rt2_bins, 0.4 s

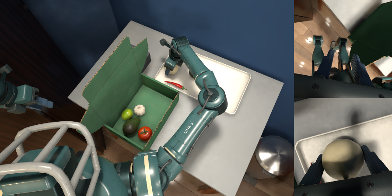R 574 -373 32, 14 16 -98, 77 -64 1, 72. L 312 104 333, 9 -28 -95, -8 -96 28, 36. Base. Camera -13 -271 946, 43 4 -90, -12 -99 -10

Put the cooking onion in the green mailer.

0 128 128 181 128 128 128 95 128 128 128 128 128 128 173 128 128 128
